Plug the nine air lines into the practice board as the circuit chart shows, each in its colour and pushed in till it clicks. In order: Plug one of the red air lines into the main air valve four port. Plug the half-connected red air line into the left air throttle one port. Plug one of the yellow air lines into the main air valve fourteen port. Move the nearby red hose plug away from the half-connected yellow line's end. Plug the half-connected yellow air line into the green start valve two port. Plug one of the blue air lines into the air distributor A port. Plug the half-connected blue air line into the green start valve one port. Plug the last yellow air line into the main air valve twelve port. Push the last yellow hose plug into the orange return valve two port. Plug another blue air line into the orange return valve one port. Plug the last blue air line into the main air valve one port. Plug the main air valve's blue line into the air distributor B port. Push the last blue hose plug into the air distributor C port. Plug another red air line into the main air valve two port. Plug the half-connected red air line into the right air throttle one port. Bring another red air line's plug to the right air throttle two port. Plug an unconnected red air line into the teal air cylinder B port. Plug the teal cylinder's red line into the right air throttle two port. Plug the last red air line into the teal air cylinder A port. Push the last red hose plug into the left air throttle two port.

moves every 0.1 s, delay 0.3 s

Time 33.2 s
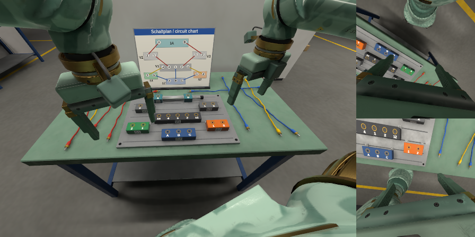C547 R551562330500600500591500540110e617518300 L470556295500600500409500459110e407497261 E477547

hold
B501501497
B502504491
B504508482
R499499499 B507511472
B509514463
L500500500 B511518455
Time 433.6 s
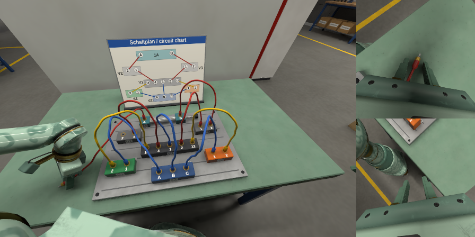C547 R608581278461591516536500593034e634537197 L401621285464587465429500571037e366546266 E512547

hold
hold
hold
L500500500500500500463
hold
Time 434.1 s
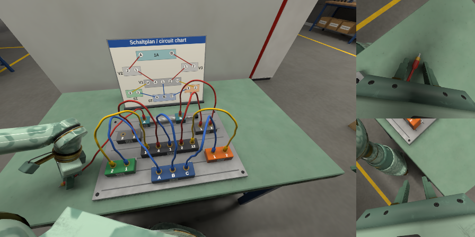C547 R608581278461591515536500593034e635537197 L401621285465587465429500571037e366546265 E512547

hold
hold
hold
hold
hold
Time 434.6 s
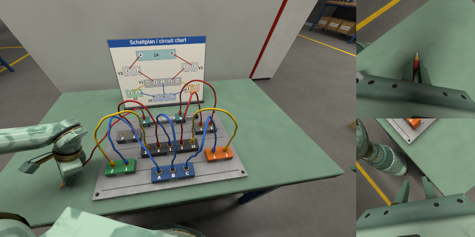C547 R608581278461591515536500593034e635537197 L401621285464587465429500571013e366546265 E512547

hold
L500500499
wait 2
L500489500502500498500
L501477502505501495500
L501470509507501492500
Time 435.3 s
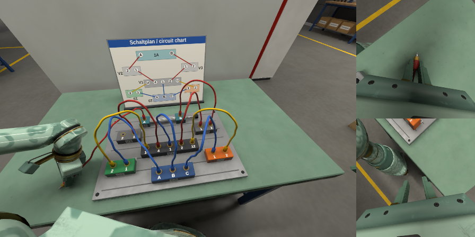C547 R608581278461591515536500593034e635537197 L401621285464587465429500571013e366546265 E512547

L500469518509502490500
L498473529511504488500
L497478537512505487500
L497480540512505487500
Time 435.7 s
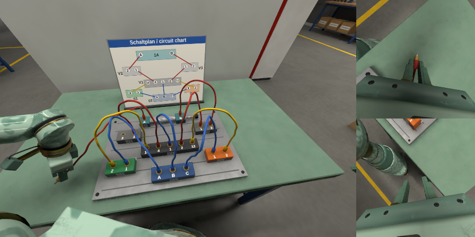C547 R608581278461591515536500593034e635537197 L401609289474593475431500573013e365530260 E512547

L498480541512505486500
L498480540512506486500
L499480539511506486500
L502480537511505486500
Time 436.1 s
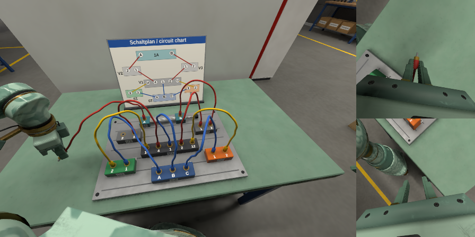C547 R608581278461591515536500593034e635537197 L400600306492599493437500578013e365522254 E512547

L508482534511505486500
L520488525510506485500
L533495516510506485500
L541502510510505485500
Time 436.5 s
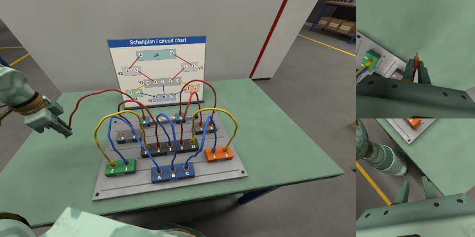C547 R608581278461591515536500593034e635537197 L402592322514599510444500583013e365524253 E512547

L546505506509505484500
L548507505508505484500
L548508504508506484500
L547510503508506484500
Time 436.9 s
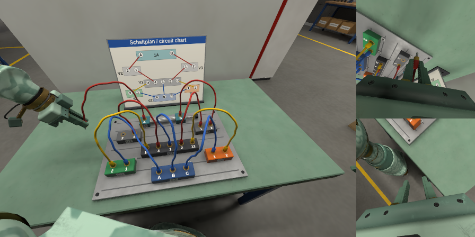C547 R608581278461591515536500593034e635537197 L418592328537590521452499588013e364528254 E512547

L543512502507505485500
L528516501504503490500
L513518500
L505512499500500499500
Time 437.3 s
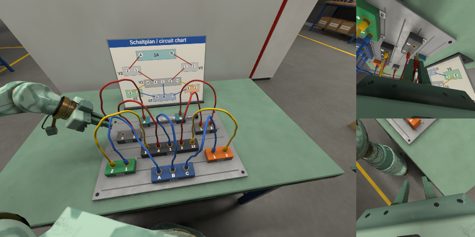C547 R608581278461591515536500593034e635537197 L438596330559576527459499591013e365534260 E512547

hold
hold
hold
L499500499
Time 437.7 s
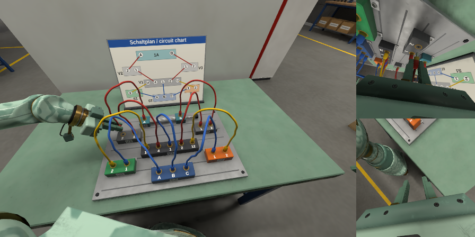C547 R608581278461591515536500593034e635537197 L442601331562573528460500592013e365537262 E512547

L499502499
L500505500
L500505500
L499505500
L500505499
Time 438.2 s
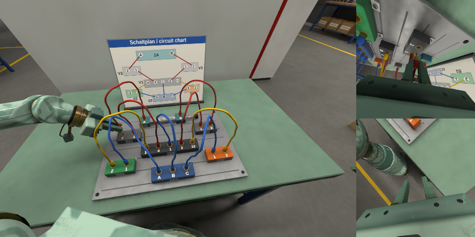C547 R608581278461591515536500593034e635537197 L442602330562573527460500592013e365538262 E512547

L500505499
L500505500
L500505500
L500505500
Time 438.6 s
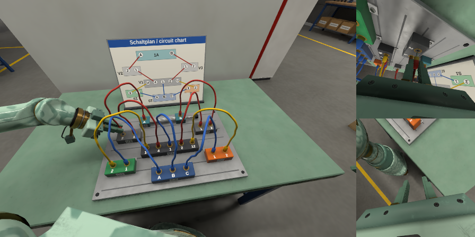C547 R608581278461591515536500593034e635537197 L442604330562573527460500592013e365538263 E512547

L500505499
L500504499
hold
hold
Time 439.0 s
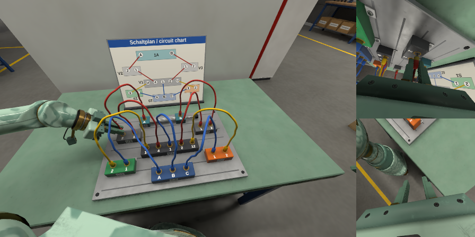C547 R608581278461591515536500593034e635537197 L442606331562573528460500592013e365539263 E512547

L500505499
L500508499
L500510499
L500512499
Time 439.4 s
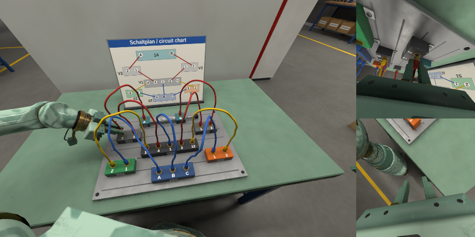C547 R608581278461591515536500593034e635537197 L442607331562573528460499592013e365539263 E512547

L500514500
L500513500
L500514499
hold
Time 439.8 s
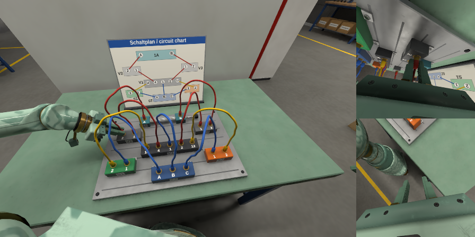C547 R608581278461591516536500593034e634537197 L442609331563572528460499592013e365540264 E512547

hold
L500510499
L500506499
L500502500
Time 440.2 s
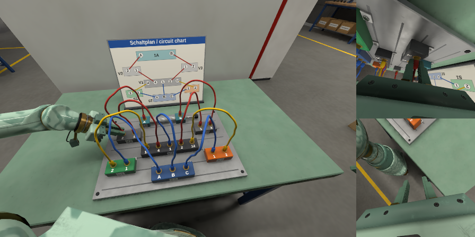C547 R608581278461591516536499593034e634537197 L441609331563572529460499592013e365540265 E512547

L500499499
L500498499
hold
hold
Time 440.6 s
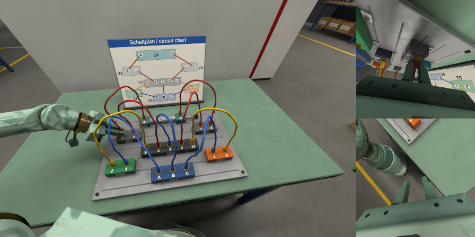C547 R608581278461591515536500593034e635537197 L442608330563573528460500592013e365540264 E512547

L500499499500500500500
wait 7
L500499499500500500514
hold
hold
